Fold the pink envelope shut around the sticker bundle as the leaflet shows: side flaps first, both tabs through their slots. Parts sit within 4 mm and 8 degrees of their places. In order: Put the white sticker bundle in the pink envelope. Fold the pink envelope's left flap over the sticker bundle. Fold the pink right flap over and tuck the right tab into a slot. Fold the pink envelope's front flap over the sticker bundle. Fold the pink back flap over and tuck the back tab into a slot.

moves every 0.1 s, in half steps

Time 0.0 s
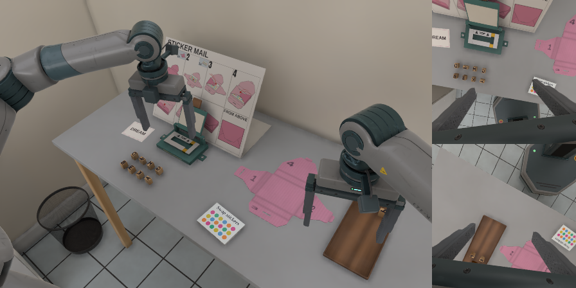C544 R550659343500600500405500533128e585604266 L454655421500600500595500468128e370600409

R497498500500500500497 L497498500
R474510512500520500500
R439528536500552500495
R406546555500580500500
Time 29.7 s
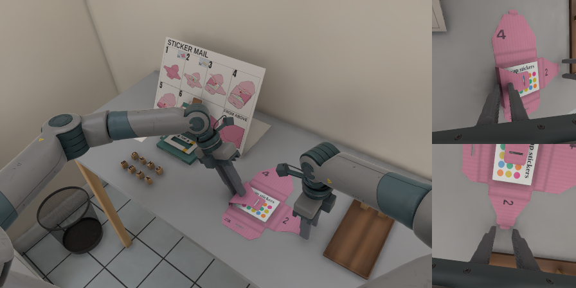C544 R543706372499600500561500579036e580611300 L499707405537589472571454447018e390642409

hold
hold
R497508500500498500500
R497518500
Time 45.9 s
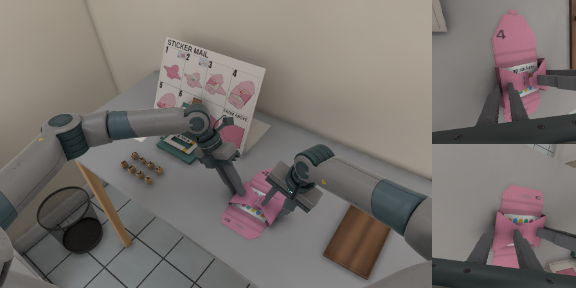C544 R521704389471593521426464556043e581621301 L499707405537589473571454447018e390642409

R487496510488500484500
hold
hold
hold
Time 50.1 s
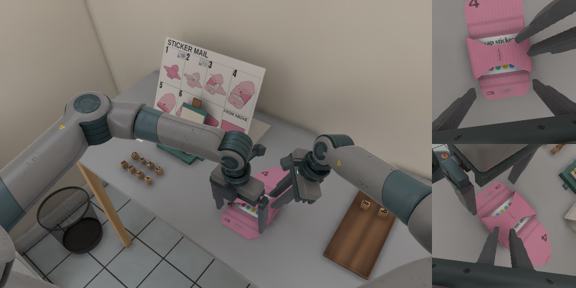C544 R522700392455588516499482598023e580621303 L498704382501600500580500440128e416621400

R509494516490586547490e521526434
R511494514492584549500
R512492513490580547500
R509494508494558535500
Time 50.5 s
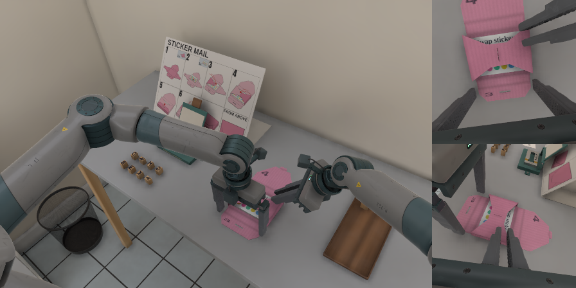C544 R524699395445574538553496585013e584625292 L499706382500600500580500440128e417623400

hold
R500496503
hold
R497498500
hold
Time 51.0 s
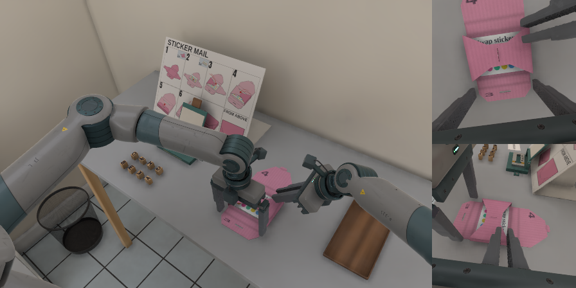C544 R525699395444572542560500580013e585626288 L499707382500600500580500440128e417623400

R498504497 L496504498
R498516497 L496514498
R498524497 L496520498
R499528498 L499520498
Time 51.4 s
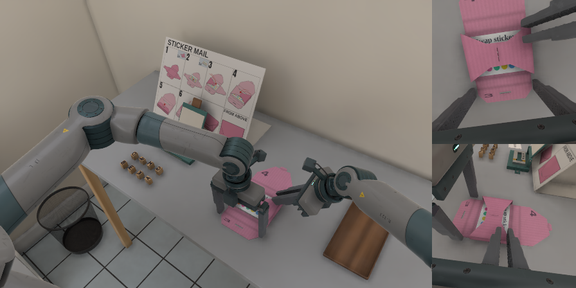C544 R525702395444572542560500580013e585627289 L498709382500600500580500440128e417624400

R497522500 L499516498
hold
hold
hold
hold
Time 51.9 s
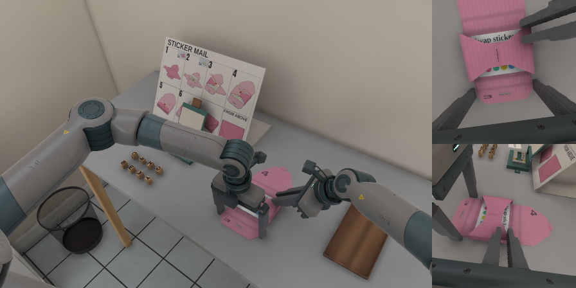C544 R525703395444571543560500580013e585628289 L498710382500600500580500440128e417626400

L497504500500500500497
hold
L497504500500500500497
hold
hold
L497504500500500500496
L497504500500500500508
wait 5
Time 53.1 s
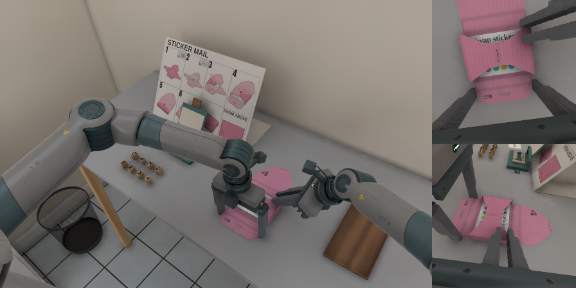C544 R525703395444571543560500580013e585629289 L498710382500600500580500440125e417626400

Re498504507 Le498532501
Le494556502
Le491572502
hold
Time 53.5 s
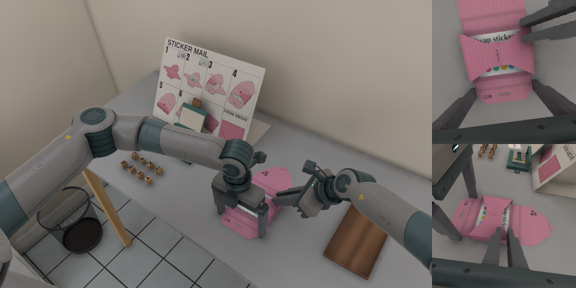C544 R525703396444571543560500580013e585629289 L498710382500600500580500440125e416632400

Le499536498
hold
hold
hold
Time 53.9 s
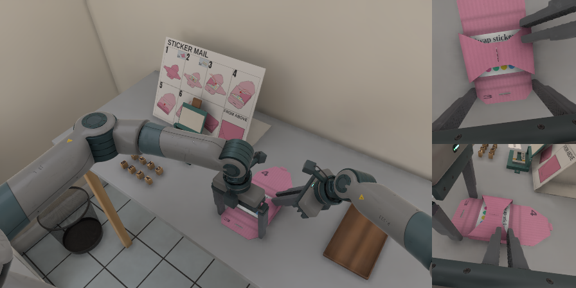C544 R525703395444571543560500580013e585629289 L498710382500600500580500440125e416636400

R499496496 L497500500
R496482495e501484504 L496496498
R486480491 L487494492
R475482486 L474494485
